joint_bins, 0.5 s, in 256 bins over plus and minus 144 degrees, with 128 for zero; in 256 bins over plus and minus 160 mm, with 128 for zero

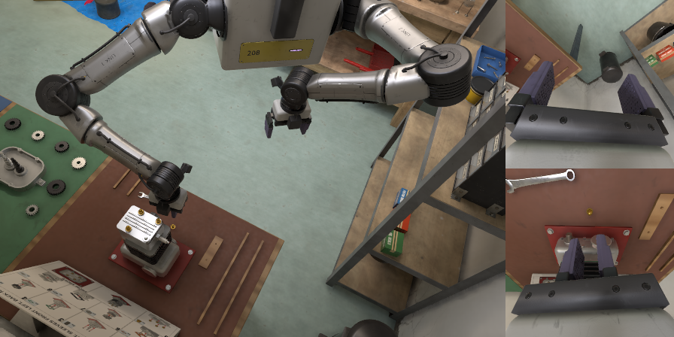R joints 31 66 -64 117 57 -75 78, 362 -342 132, 0 0 -100, 46 89 0, 22. L joints 107 7 -116 138 -96 61 -52, 250 11 319, 0 0 -100, 0 100 0, 94. Torso joints 519. Base. Camera 877 -327 1164, -50 21 -84, 22 97 12

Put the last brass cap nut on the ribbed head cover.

124 123 126 119 124 134 126 59 128 128 128 128 128 128 128 255 128 128 128 128
